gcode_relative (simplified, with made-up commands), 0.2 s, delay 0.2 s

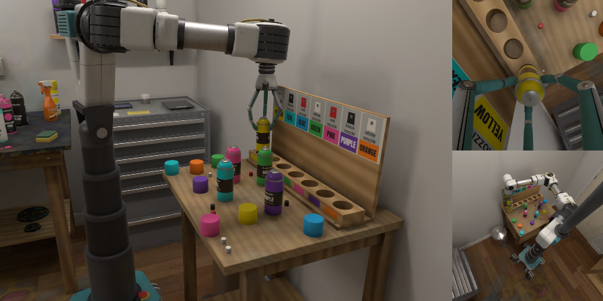R 596 -121 999, 0 0 -100, -31 95 0, 45, tips 0 -26 198, 27 16 199, -24 16 199. Base. Camera -273 -1122 1364, 54 78 -33, 82 -57 1

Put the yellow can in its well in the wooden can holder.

G91 G1 X-0.3 Y0.1 Z-16.2 A0.0 B0.0 C0.0 S30.6
